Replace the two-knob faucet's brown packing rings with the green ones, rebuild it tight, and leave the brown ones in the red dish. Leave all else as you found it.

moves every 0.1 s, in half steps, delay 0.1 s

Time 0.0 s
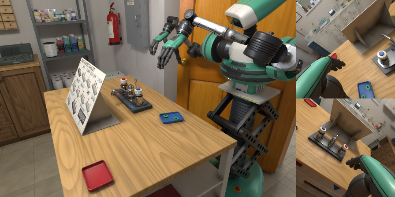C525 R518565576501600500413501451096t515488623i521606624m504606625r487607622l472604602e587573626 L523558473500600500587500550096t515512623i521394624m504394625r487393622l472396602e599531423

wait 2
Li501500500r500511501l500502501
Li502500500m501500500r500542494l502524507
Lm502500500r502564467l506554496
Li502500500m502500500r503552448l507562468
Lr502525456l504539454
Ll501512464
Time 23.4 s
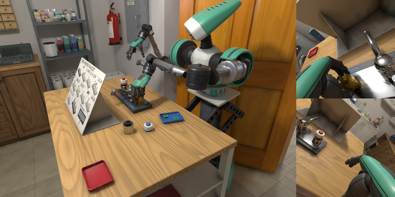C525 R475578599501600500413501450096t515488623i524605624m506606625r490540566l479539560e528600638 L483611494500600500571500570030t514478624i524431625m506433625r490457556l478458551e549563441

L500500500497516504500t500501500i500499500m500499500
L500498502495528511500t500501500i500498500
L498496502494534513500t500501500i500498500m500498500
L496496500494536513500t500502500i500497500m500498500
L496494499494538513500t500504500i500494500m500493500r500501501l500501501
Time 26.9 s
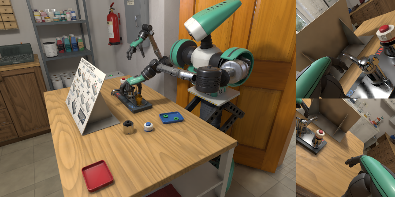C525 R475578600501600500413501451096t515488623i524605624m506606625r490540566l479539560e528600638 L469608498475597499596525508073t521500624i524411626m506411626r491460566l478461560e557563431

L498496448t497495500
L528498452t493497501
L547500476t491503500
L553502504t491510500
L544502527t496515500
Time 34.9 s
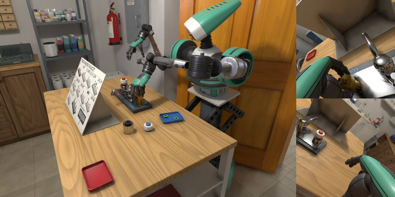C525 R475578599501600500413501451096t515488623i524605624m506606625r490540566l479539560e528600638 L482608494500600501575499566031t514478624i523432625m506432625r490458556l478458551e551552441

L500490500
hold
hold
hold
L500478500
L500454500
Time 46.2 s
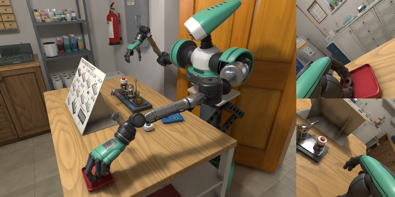C525 R470581584501600501413501452069t515503625i524586626m506590625r490540566l479539560e528593642 L454621367475594478571533563022t515474624i524436625m507437625r490458559l478459553e560574429

R473520397498502502500t500504500m500496500e457440495 L500470500t500502500i500495500m500494500r500500502l501501502
R473518397498502502500t500505500i500497500 L502456504502500500500l501501504
R473516398t501521498i499491499m500490498r500500497l500500498 L512438519502502498500t500505500i500493500m500492500r500503504
R474518400498502500500t500501500i500499500m500499500r500500499l501500500 L523430538501506496500i500495500r500502504l500501504
R476516404498504500500i500502500 L533442558503512494500l500500502
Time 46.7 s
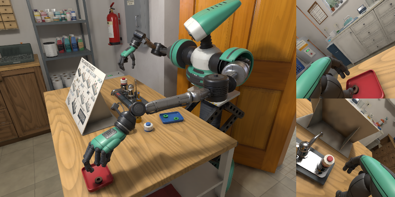C525 R462586557501600501412502453046t516519624i523579625m506580624r490540565l478539559e516573640 L456610369476595479572532562035t515478624i524428625m507428625r490459562l479461557e563570425

R477516412r500500501l500500501 L542458575507516489500r500500502l500500502
R482512432r500500501 L546468583507518489500r500500502
R486506455t500499500 L547470587507518489500r500500502
R493502479 L547472587507516489500
L547472587506516487500
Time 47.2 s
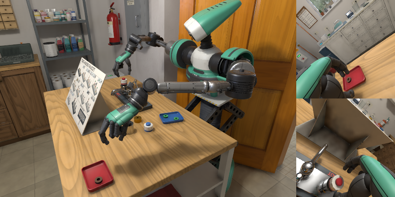C525 R457589539501600501411501454058t515510625i523583625m506583625r490540566l478539559e506551630 L468599390481597486582523552040t515481624i524426625m507426625r490460566l479461559e581562415

L547474587508516487500
L547472587509518489500
L547474585507518489500e532480494
L547472585507516489500
L547472587506516487500
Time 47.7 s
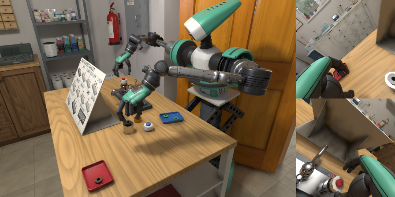C525 R457589539500600501411501454058t515510625i523583625m506583625r490540566l478539560e506550630 L481592413489599493591512540040t515481624i524426625m507426625r490460566l479461559e592558412

L545472585506516487500
L542476581507516489500
L539478572507514491500
L529484553505512491500
L519488536503508494500
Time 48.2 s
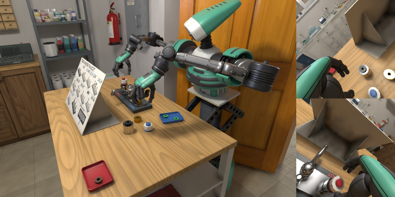C525 R457589539500600501411501454058t515510625i523583625m506583625r490540566l478539560e506551630 L493586434498600499596502528040t515481624i524426625m507426625r490460566l479461559e596554411

L508494519
hold
hold
hold
R499522504
R497544506t500503500i500497500m500497500
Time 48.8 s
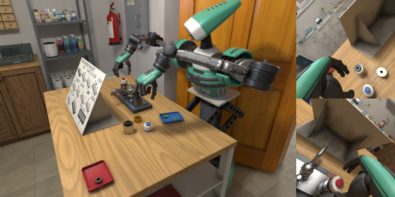C525 R457589539500600501411501454058t515510625i523583625m506583625r490540566l478539560e506551630 L494585437500600500597500526040t515481624i524426625m507426625r490460566l479461559e596554411

R497552504t500508500i500492500m500492500
R498546502t500512500i500488500m500488500
R500528500498502500500t500511500i500488500m500488500
Rt500511500i500489500m500489500
R500500500500502502500t500498500i500495500m500495500
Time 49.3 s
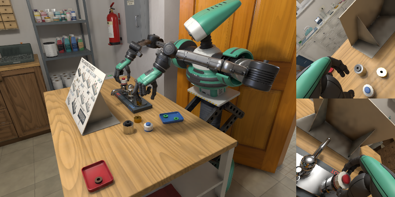C525 R456600540500600500411501455038t515519625i523572626m506572625r490540566l478539560e506555631 L494585437500600500597500526040t515481624i524426625m507426625r490460566l479461559e596554411

Rt501507499i500496499m500497499
Rt502524493i499489496m500491495r500500498l501500498
Rt504540486i498482494m500484493r500500497
Rt505543483i497480493m499482492l501500497
R500496500i497478493m499480492r500500497
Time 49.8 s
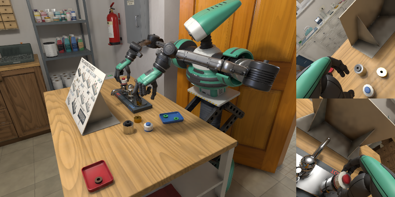C525 R456601540500600500410500456033t514521624i524569625m506568625r490540565l479539558e506555631 L494585437500600500597500526040t515481624i524426625m507426625r490460566l479461559e596554411

R500492500r500500497l501500498
R500486500i497477493l501500498
R502482500r500500497l500500498
R502478498
R502484500t505536487i497480494m500483493r500501497l500500498
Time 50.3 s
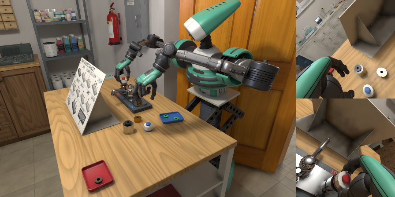C525 R456599540500600500410500456031t514522624i524569625m506568625r490540561l479539555e506554631 L494585437500600500597500526040t515481624i524426625m507426625r490460566l479461559e596554411

R500488500t504528491i497484495m500487495r500501497l500501498
R500490500t504530490i497483495m500486494l500501498
R500490500t504533489i497482495m499485494r500501498l500501498
Rt504537486i498480493m499483493l500501499
Rt504539485i497478493m499482493r500501499l500501499
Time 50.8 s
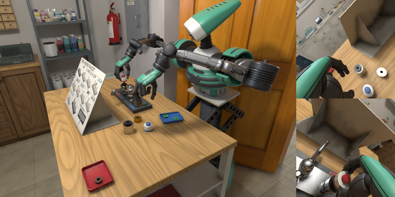C525 R456596539500600500410500456032t516522624i524570626m506568625r490541557l478540552e506553631 L494585437500600500597500526040t515481624i524426625m507426625r490460566l479461559e596554411

Rr499502499
Ri497478493
R500492502
R497474506
R486464520500504500500
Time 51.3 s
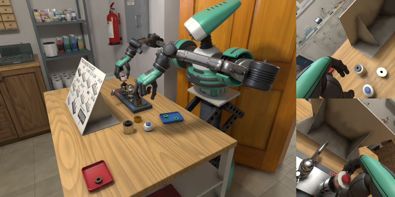C525 R456595540500600500410500456031t516522624i523569626m505567625r490543556l478541551e506553631 L494585437500600500597500526040t515481624i524426625m507426625r490460566l479461559e596554411

R465480545500512500500
R448504567498520500500
R441528576498522500500t502538485i498479493m501484493 L500500502
R439542576500522500500
R442552572500522500500
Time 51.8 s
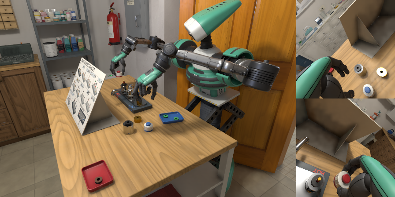C525 R446593553500600499405500467031t516522624i524569626m505567625r490543556l478541551e510560635 L494585437500600500597500526040t515481624i524426625m507426625r490460566l479461559e596554411

R444556569500520500500
R446560569502520502500t503537486
R448562567502520502500t502525493i497486496m499489496
R455568558500518502500t500506499i499497499m500497499
R465568543500512500500t500499500i500501500m500501500
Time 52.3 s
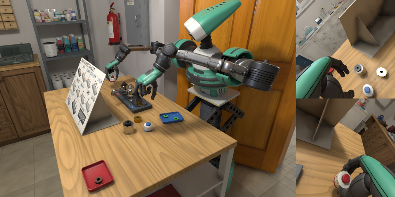C525 R431609572500600500401500486032t515522624i525569625m507568625r490543556l478541551e513570639 L495585437500600500597500526040t515481624i524426625m507426625r490460566l479461559e596554411

R483558522500506500500t500499500i501501500m500501500
R495540507i500501500m500501500
R500520500
Rt501506499i498497499m500498499r500497510l501498509
Rt501514498i498493499m500494498r500498508l501498507
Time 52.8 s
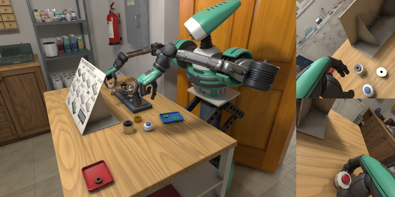C525 R427623578500600499400500492037t515519625i525572626m507570625r490543556l478541551e514572639 L494585437500600500597500526040t515481624i524426625m507426625r490460566l479461559e596554411

Rt502522495i498489498m499490497r500499504l501499503
Rt502530491i498485496m499486495r500501497l501501498
Rt502527492m499487495r500500497
Rt501523494i498487497m500489496r500501497l500501498
R500496500t501519495i499490497m500491497r500501497l500500498
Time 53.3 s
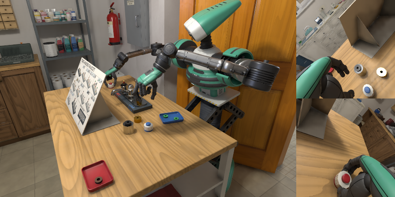C525 R427623578500600500400500492032t515522624i524570625m506568625r490541561l479540555e514572639 L494585437500600500597500526040t515481624i524426625m507426625r490460566l479461559e596554411

Rt500516496i499491498m500493498l500500498
Rt500512498i499493499m500495499r500501497l500501498
Rt500510498i499495499m500496499l500501498
Rt500509499m500496499
Rt500504499i500498499m500498499r500500501l500499500
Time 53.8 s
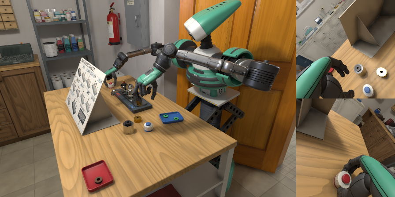C525 R427622578500600500400500492033t514521624i524570626m506568625r490542557l478541552e514572639 L494585437500600500597500526040t515481624i524426625m507426625r490460566l479461559e596554411

Rt500501500i501500500m500500499l500499501
R500496500t500499500i500501500m500501500
R500494500t500499500i500502500m500502500
R502492500t500498500i500502500m500502500
R502488500t500499500i500501500
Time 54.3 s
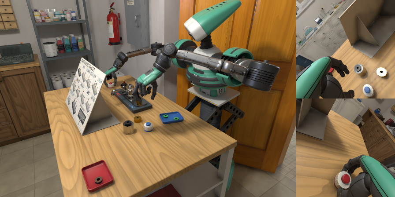C525 R427622578500600500400500492037t514519625i524572625m506570625r490542558l478540553e514571639 L494585437500600500597500526040t515481624i524426625m507426625r490460566l479461559e596554411

R500474502t500495500i500506500m500508500r500499502l501500502
R502456500t501490500i499511500m500513500r500498503
R511440489500498500500t501490500i499512500m500514500r500498504l501498503
R523424473500494500500r500498504l501498503
R539428453502486500500l501498503
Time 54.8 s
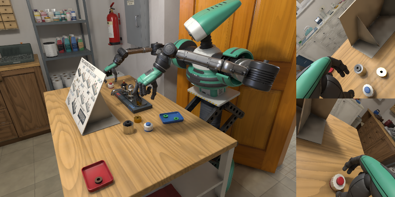C525 R427613577500600499400500491057t515510625i524583626m506583625r490540561l479540555e514571639 L494585437500600500597500526040t515481624i524426625m507426625r490460566l479461559e596554411

R552444435502480500500r500500502l500500502
R559456424500476500500r500500502
R561460422500476500500l500500501
R563462422500478500500r500500502l500500501e482462486
R565466421500478498500r500501501l500500501e482462482
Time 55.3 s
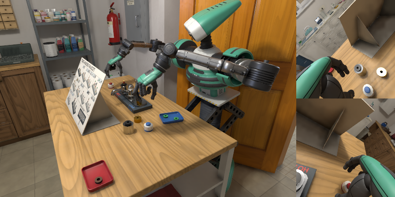C525 R441597560499600500404499474064t515507624i523586625m506586625r490539565l479539558e511563637 L495585437500600500597500526040t515481624i524426625m507426625r490460566l479461559e596554411

R563480422500476498500r500501501l500501501
R557492424498476500500
R542514448498484498500
R521534475
R505530493
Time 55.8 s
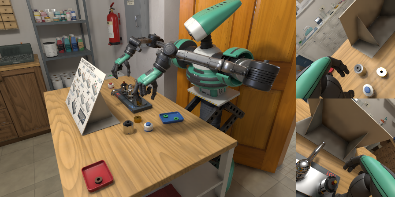C525 R455594540499600500410499455064t515507624i523586625m506586625r490540566l478539559e507554632 L495585437500600500597500526040t515481624i524426625m507426625r490460566l479461559e596554412

hold
R500502502500500500500
R500500500
hold
R500510500
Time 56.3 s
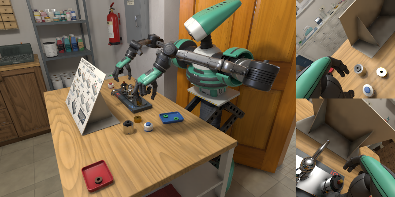C525 R456598539500600500411500455064t515507624i523586625m506586625r490540566l478539559e506554631 L495585437500600500597500526040t515481624i524426625m507426625r490460566l479461559e596554411

R500522502
R500536502
R500548500t500501500i500499500m501499500
R500546500t500506500i500494500m501493500
R500536500t500512500i500488500m500488500
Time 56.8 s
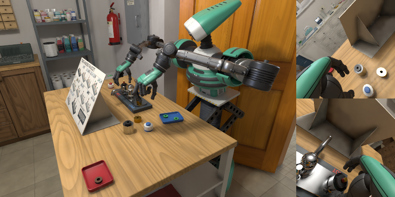C525 R456605539500600500411500455064t515507624i523586625m506586625r490540566l478539559e506556632 L495585437500600500597500526040t515481624i524426625m507426625r490460566l479461559e596554411

R500520500t500511500i500488500m500488500
R500508500500502500500t500511500i500490500m500490500
Rt500497500i501500500m500499500
Rt500503499i500498499m500499499
Rt501510498i499496499m500497499r500500497l501500498
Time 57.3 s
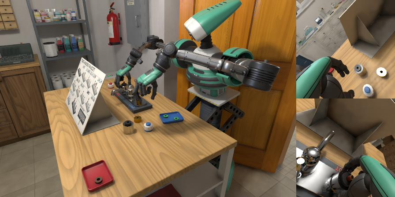C525 R456610539500600500410500456044t515516625i524575626m507575626r490540566l478539559e506557631 L495585437500600500597500526040t515481624i524426625m507426625r490460566l479461559e596554411

Rt501516498i499493499m500494499
Rt501514498r500500497l501501497
R500492500t501515498i499491499m500493499r500500497
R500476500m500492498r500500497l501500498
R500452500r500500497l500500498
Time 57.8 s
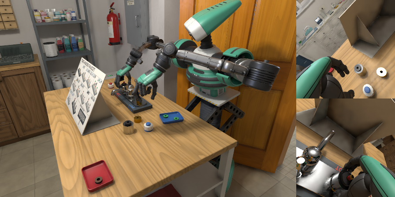C525 R456610539500600500410500456043t515517624i524575625m506575625r490540562l479540556e506557631 L495585437500600500597500526040t515481624i524426625m507426625r490460566l479461559e596554411

R502426500r500500497l500500498
R498410500
R483412506500502500500r500501497l500501498e497480490
R462432515500506500500
R434474524500510500500
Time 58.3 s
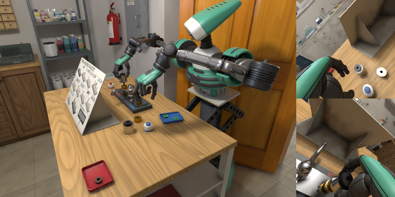C525 R454591540500600500410500456042t515517624i524574626m507574625r490540559l479540554e506552631 L495585437500600500597500526040t515481624i524426625m507426625r490460566l479461559e596554411

R417514528500514500500r499501499l500501498
R417548528500514500500
R427566525500510502500
R434576522500510502500r500501499
R442582521500510502500
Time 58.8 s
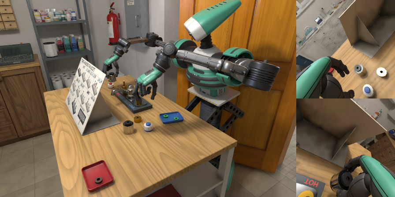C525 R435596547500600500406500466042t515517624i524574626m507574625r490542557l478542551e504551628 L494585437500600500597500526040t515481624i524426625m507426625r490460566l479461559e596554411

R454584516500508500500
R467578512
R483562506498502502500
R496542500
R502520500
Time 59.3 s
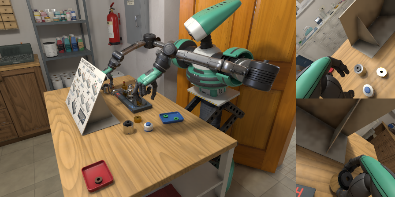C525 R424617552500600500404500471042t515517624i524574626m507574625r490542556l478542551e500553624 L494585437500600500597500526040t515481624i524426625m507426625r490460566l479461559e596554411

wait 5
R500502500
hold
hold
R500500500t501510499i499495499m500496499
R502498500t500502500i500499500m500499500
Rt500499500i500501500m500501500
R500496500t500499500i500501500m500501500
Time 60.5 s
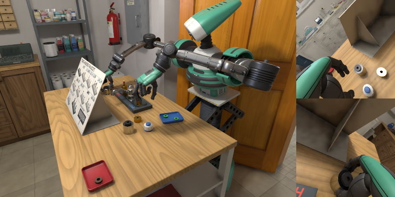C525 R424619551500600500404500471043t515516625i524574626m506574625r490542556l478542551e500553624 L495585437500600500597500526040t515481624i524426625m507426625r490460566l479461559e596554411

R500492500t500498500i500502500m500502500
R500484500t500498500i500503500m500503500
R500468500t500494500i500508500m500507500r500499502l500499501
R504452500t500492500i500510500m500509500r500497503l501497503
R516432496500498500500t500495500r500499506l500499504
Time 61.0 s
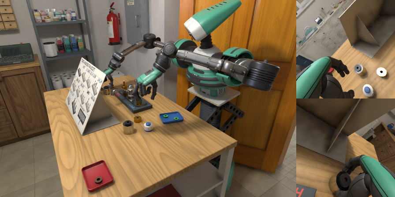C525 R424616551499600500404499471051t515512625i524579626m507579625r490542556l478542551e500553625 L494585437500600500597500526040t515481624i524426625m507426625r490460566l479461559e596554411

R531420490502496500500m500504500r500499504l500499503e512496513
R558426481502492500500m500502500r500500503l500501504
R579440474500486500500r500500502l501499504
R591454469500484500500r500500502l501499504
R595468468502484498500r500500502
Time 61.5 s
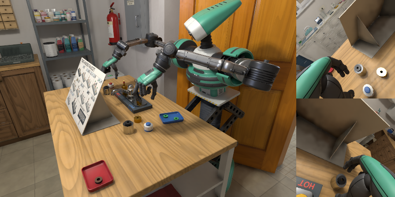C525 R435597547499600500406499466064t515507625i524586626m507586625r490540562l478540557e504552629 L495585437500600500597500526040t515481624i524426625m507426625r490460566l479461559e596553412

R589490469502484498500r500500502
R577514472500486498500r500500502
R546534484r500500502
R518540496
R502528500
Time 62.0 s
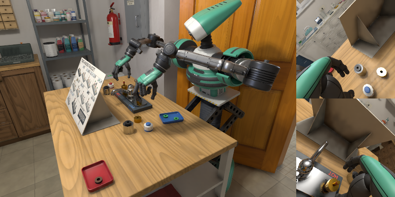C525 R456596539499600500411499455064t515507625i524587626m507586625r490540565l479539559e506554631 L495585437500600500597500526040t515481624i524426625m507426625r490460566l479461559e596553412

hold
hold
hold
hold
R500520500t500502500i500498500m500497500
R500542502t500507500i500493500m500492500
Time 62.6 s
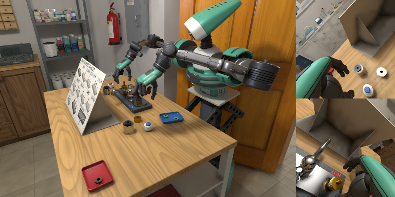C525 R456600539500600500411500455064t515507625i524587626m507586625r490540566l479539559e506555632 L495585437500600500597500526040t515481624i524426625m507426625r490460566l479461559e596553412

R500550502t500511500i500489500m500488500
R500544502t500511500i500489500m500488500
R500526500t500510500i500488500m500488500
R500508500500502500500t500510500i500494500m500495500
R500500500t500505500i500494500m500495500
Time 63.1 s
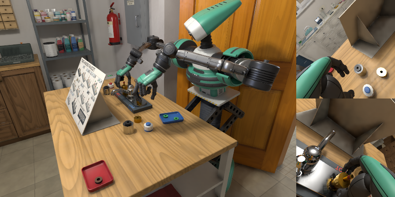C525 R456611540500600500411500454038t515519625i524573626m507572625r490540566l479539559e506557632 L494585437500600500597500526040t515481624i524426625m507426625r490460566l479461559e596553412

Rt501505499i499497499m500497499
Rt502518495i499490497m499490496r500500498l500501498
Rt503530489i498484495m499484493r500500497l501500497
R500498500500498500500t504533488i498484495m499484493l501500497
R500498500500482500500t504535488i497482495m499482494r500500497l501500497
R500496500500464500500r500500497
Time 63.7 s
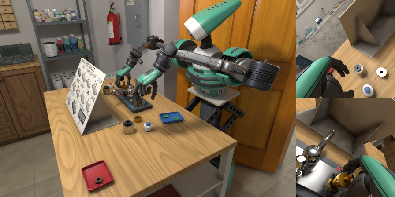C525 R456611540500600500411500455030t514523624i524569625m506568625r490540563l479539557e506557632 L494585437500600500597500526040t515481624i524426625m507426625r490460566l479461559e596553412

R500496500500454500500m500483494l500500498
R500498500500452500500t502533488r500500497l500500498
R502498500498454500500t501530490i499483495m501486494l500500498
R502498500498454500500t500527491i499485496m500488495r500501497l500501498
R502498500500452502500t499525492i499486496l500501498
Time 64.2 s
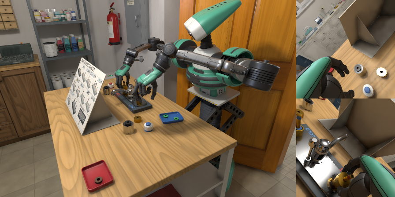C525 R456611540500600500435500424030t516523624i523569625m506567625r490540559l479539553e508561635 L494585437500600500597500526040t515481624i524426625m507426625r490460566l479461559e596553411

R502496500500452502500t499523493i499487497m500489496
R502496500500454500500t500522494i499488497r500501499l500501499
R502498500500454500500e486492488
R502498500500452500500t500521494r499501499l500501499
R502496502500456500500m499489496r499501499
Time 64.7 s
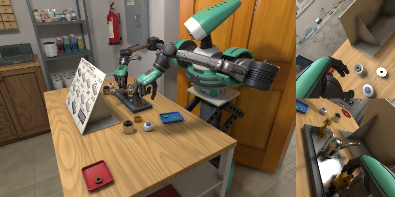C525 R456611539500600500474500403030t515523624i524569626m507568626r490541557l478541551e507559633 L494585437500600500597500526040t515481624i524426625m507426625r490460566l479461559e596554411

R502496502500472500500t501522494
Rt501525493i498486496m499487495r500502499
Rt502527492i497485496m500486495
Rm500486494
Rt501520495i498489497m500489496
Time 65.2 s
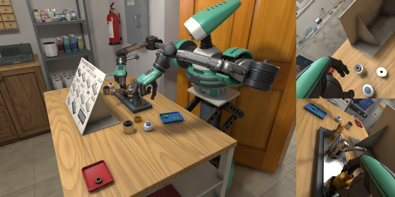C525 R456611539500600500495500400030t514523624i524569626m506568626r490543556l478542551e504558630 L494585437500600500597500526040t515481624i524426625m507426625r490460566l479461559e596554411

Rt500507499i500496499m500496499
R500498502500506502500t500499500i501500500m499500500r500499500
R500498504497524504500t500499500i501501500m500501500
R502498504491544505500t500499500i500502500m500502500
R500496502487552508500t500498500i500502500m500502500
R496494500487554508500t501495500i499506500m500506500r500500501l500499501
